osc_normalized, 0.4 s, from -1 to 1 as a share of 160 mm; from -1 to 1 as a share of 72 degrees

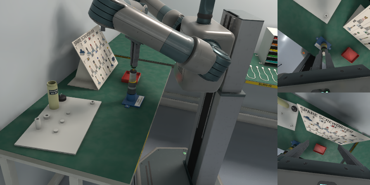R 508 -362 326, 0 0 -100, 0 -100 0, 128. L 341 -78 221, 0 0 -100, 49 -87 1, 12. Camera 440 1066 701, -10 -87 -49, -99 7 8

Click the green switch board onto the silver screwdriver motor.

[0.000, 0.000, 0.000, 0.000, 0.000, 0.000, -1.00, -0.006, -0.011, -0.017, 0.000, 0.000, 0.000, 0.88]
